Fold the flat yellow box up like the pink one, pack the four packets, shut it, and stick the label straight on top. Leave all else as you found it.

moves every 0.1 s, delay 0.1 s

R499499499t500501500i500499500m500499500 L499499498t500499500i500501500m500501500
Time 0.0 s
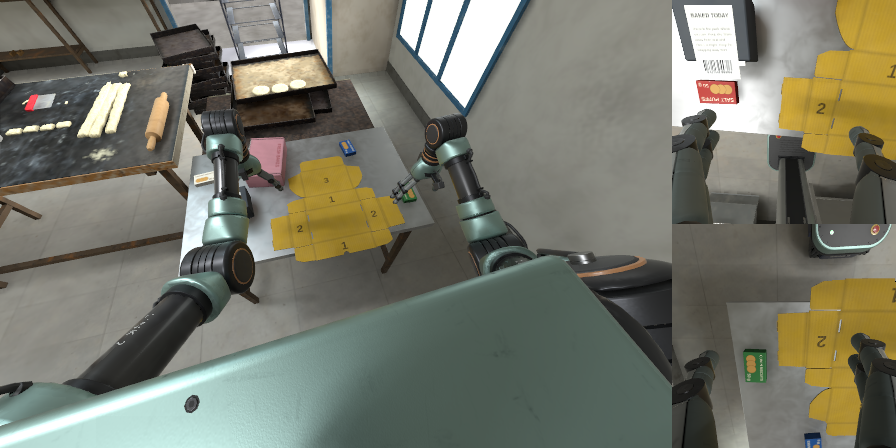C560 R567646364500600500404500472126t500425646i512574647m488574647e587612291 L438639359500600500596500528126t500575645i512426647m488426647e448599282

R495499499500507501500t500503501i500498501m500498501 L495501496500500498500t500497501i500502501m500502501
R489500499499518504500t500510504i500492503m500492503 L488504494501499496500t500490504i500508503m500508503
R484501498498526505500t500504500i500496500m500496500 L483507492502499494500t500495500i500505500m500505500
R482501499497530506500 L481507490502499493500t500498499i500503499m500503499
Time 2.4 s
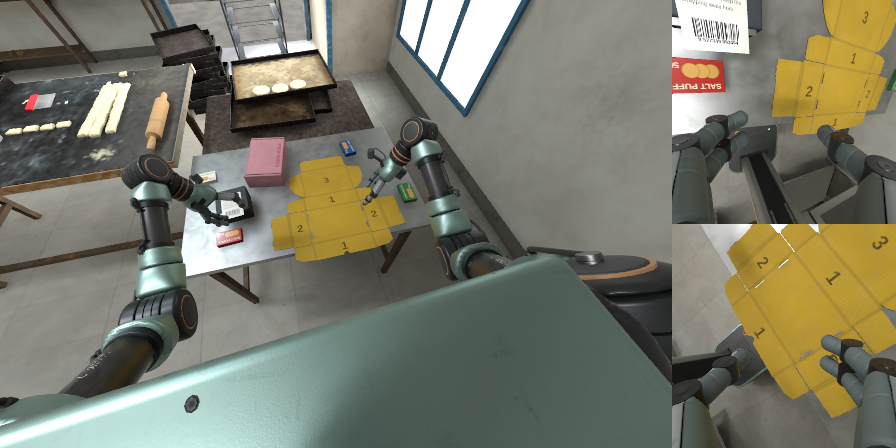C560 R528645363455589488533529590070t500456645i512543647m488543647e572615295 L422645343546588513584453527067t500541646i512457647m488457647e420613262

R484495498485526502500t500505500i500495500m500495500 L499496491502501494500t500496500i500505500m500505500
R483495498483526502500t500505500i500494500m500494500 L499495490502501494500t500495500i500505500m500505500
R483495497483525502500t500505500i500495500m500495500 L500494489502501495500t500495500i500505500m500505500
R483494497482524501500t500505500i500495500m500495500 L500494489502501495500t500495500i500505500m500505500
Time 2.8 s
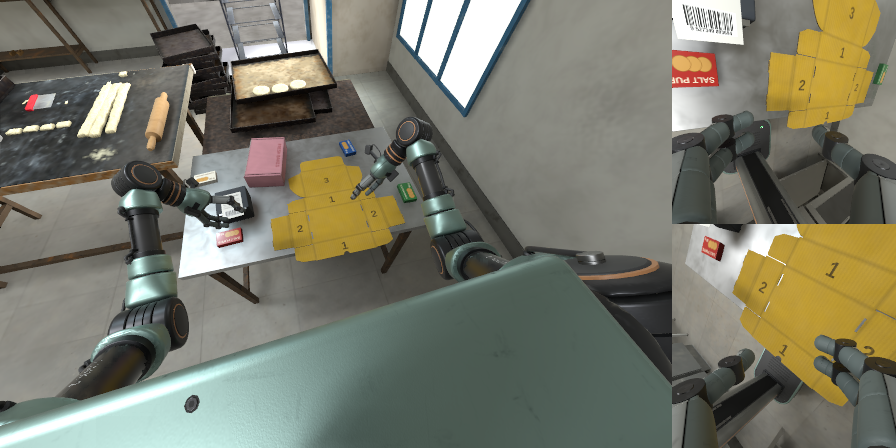C560 R522644363449585486558546568059t500462645i512538647m488538647e569615296 L422644341552584515580446525057t500537645i512462647m488462647e416614258

R484494497482524501500t500505500i500495500m500495500 L501494489502501495500t500495500i500505500m500505500
R484494497482523501500t500505500i500495500m500495500 L501494489502501495500t500495500i500505500m500505500
R488495497486517501500t500504500i500495500m500495500 L501495492502501496500i500505500m500505500
R494497498493509501500i500498500m500498500 Lt500495499i500504499m500504499
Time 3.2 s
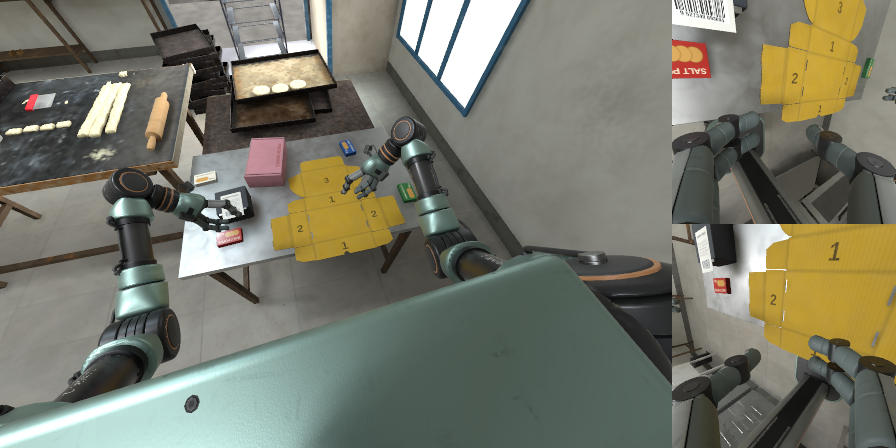C560 R514641362442580483575560527045t500469645i512531647m488531647e566615296 L422641336558580517576439522044t500530646i512469647m488469647e414615254

Rt500510498i500492499m500492499 Lt500489497i500509498m500509498
Rt500504499i500497499m500497499 L501499499t500501500i500501500m500501500
Rt500509498i500492498m500492498 Lt500504501
Rt500496501i500502500m500502500
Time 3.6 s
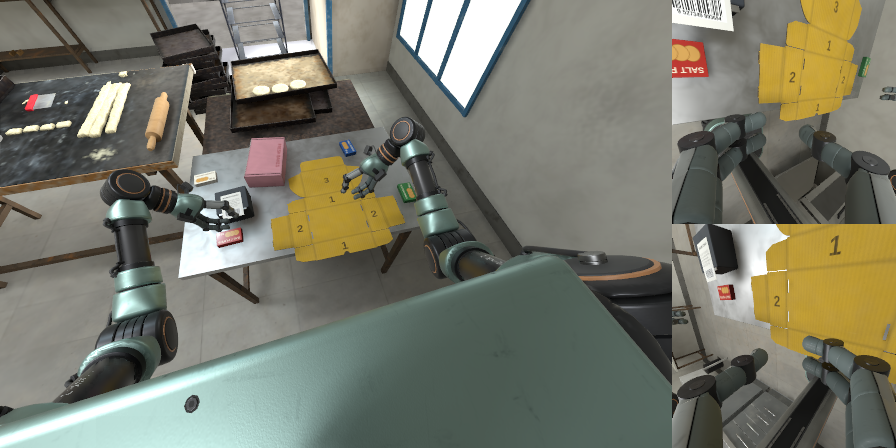C560 R513641362441579483576562522033t500475644i512526646m488526646e565615296 L422641336559579517576438522032t500523644i512475646m488475646e413615253

Ri500503501m500503501
R501498498 L500499498
hold
hold
